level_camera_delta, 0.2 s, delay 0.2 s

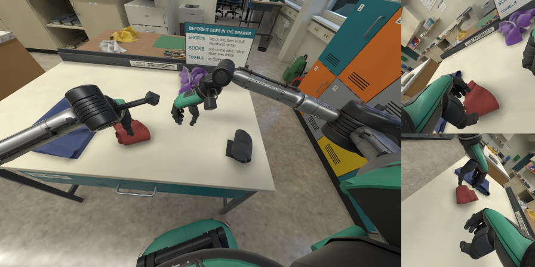R -34 366 340, 1 100 -1, -98 1 19, 28, tips 15 25 124, 21 68 126, 4 68 126, -13 69 122, -27 70 109. L -219 348 297, -5 99 11, 45 12 -88, 50, tips 15 -14 124, 21 -79 125, 4 -79 125, -12 -79 122, -27 -82 109. Base. Head -17 41. Camera 1227, 5 79 62, 100 -6 0

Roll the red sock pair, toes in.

R500500500500500500499t500501501i500500500r500500500l500500500 L505501495501504501501t500500499i500500500m500500500r500500500l500500500 B500500500
